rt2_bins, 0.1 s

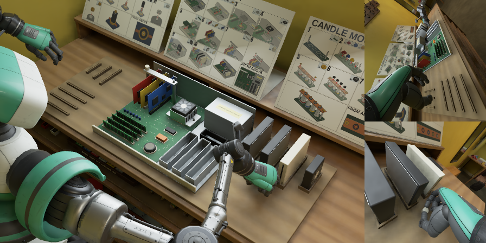R 541 -451 15, 18 10 -98, 50 -86 0, 4, tips 18 33 106, 18 59 107, 7 44 70, -10 40 62, -21 40 56. L 428 308 204, 36 9 -93, -36 93 -5, 30, tips 14 -24 124, 24 -69 125, 7 -70 125, -10 -40 66, -21 -39 60. Base. Camera -251 -771 1026, 58 45 -68, 61 -79 0

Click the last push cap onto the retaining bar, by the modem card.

0 128 128 135 128 128 128 255 128 128 128 128 128 128 128 128 128 128 128 128 128 127 127 128 128 128 128 128 128 175 128 128 128 128 128 128 128 128 128 128 128 128 128 128 128 128 128 128
